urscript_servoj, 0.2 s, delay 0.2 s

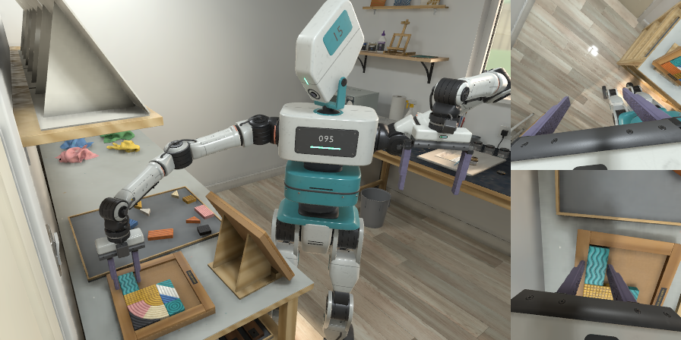R joints 72 58 -83 46 -91 77 126, 507 -573 44, 0 0 -100, -66 75 0, 53. L joints -11 130 37 114 -46 91 -138, 340 281 382, 0 0 -100, 0 -100 0, 128. Torso joints 396. Base. Camera 1253 -22 804, -90 -17 -41, -19 98 1
servoj([1.2567, 1.0110, -1.4423, 0.8079, -1.5897, 1.3525, 2.2073]) # right
rq_move(149) # right
servoj([-0.1999, 2.2718, 0.6530, 1.9885, -0.7974, 1.5862, -2.4095]) # left
rq_move(0) # left
set_torso([0.396])
set_base([0.000, 0.000, 0.0000])

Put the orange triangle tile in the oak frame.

servoj([1.2824, 1.0348, -1.4398, 0.8477, -1.5978, 1.3819, 2.2206]) # right
rq_move(151) # right
servoj([-0.1986, 2.2707, 0.6527, 1.9895, -0.7976, 1.5867, -2.4093]) # left
set_base([0.000, 0.000, 0.0003])
